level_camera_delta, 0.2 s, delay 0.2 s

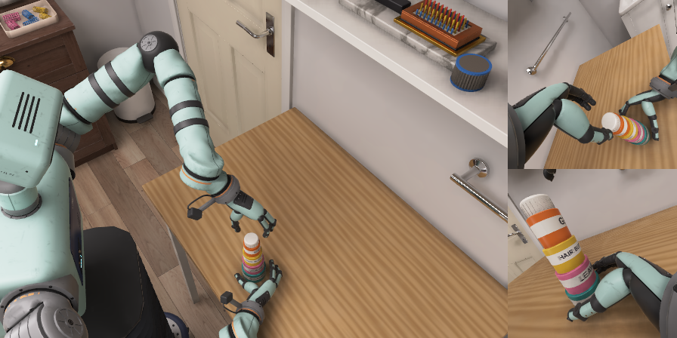R -42 1036 558, -33 37 87, 94 0 35, 78, tips 13 -5 104, 18 86 105, 4 86 105. L -43 868 570, 0 100 0, -98 -1 22, 50, tips 15 -9 105, 17 -71 106, 3 -71 105. Base. Camera 1062, -3 76 65, 100 4 0

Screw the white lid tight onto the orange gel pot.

R516482457500500500502t499494499i500503499m500504500 L518463529500500500519t498511500i500490500m501491500
